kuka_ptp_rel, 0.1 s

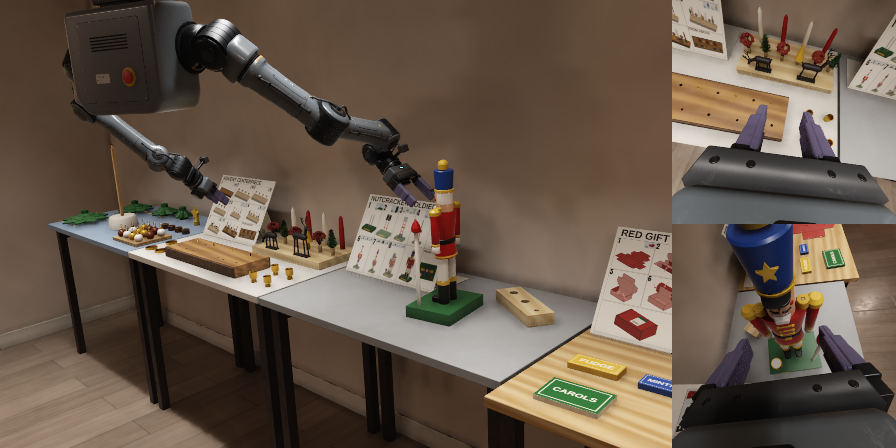R joints 29 41 -26 61 -61 -92 -16, 470 -601 1125, -15 -75 -64, -98 19 0, 93. L joints 56 50 -112 100 12 -38 -96, 514 203 1079, 71 -20 -68, -27 -96 0, 47. Torso joints 755. Base. Camera -1334 -1356 1532, 84 49 -23, 49 -87 -7

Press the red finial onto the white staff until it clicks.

R: PTP_REL {A1 0.93, A2 -1.05, A3 -0.33, A4 -0.72, A5 0.36, A6 -0.79, A7 -0.27}
